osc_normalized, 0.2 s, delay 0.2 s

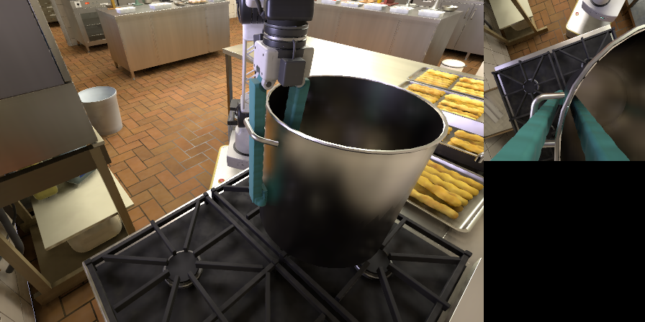R 952 81 174, 3 -3 -100, -33 94 -4, 5. Camera 1361 62 589, -78 -7 -63, -8 100 -1

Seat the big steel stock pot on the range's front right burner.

[0.034, -0.235, 0.009, -0.002, 0.000, -0.111, 1.00]
